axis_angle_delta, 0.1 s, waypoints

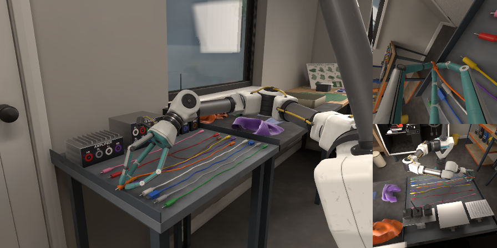R 597 183 37, 0 80 -60, 0 -60 -80, 7, tips 0 -13 198, 8 5 199, -7 2 198. Base. Camera 88 522 357, 64 -72 -26, -75 -66 0

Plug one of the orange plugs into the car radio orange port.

position: 0.1 -0.1 0.4; rotation: 0.99 0.14 0.04 0.9; gripper: 1.0; thumb: 0.0 1.4 -0.4; index: -1.9 -1.3 -1.0; middle: 1.9 -1.0 -0.8
base: 0.0 0.0 0.0
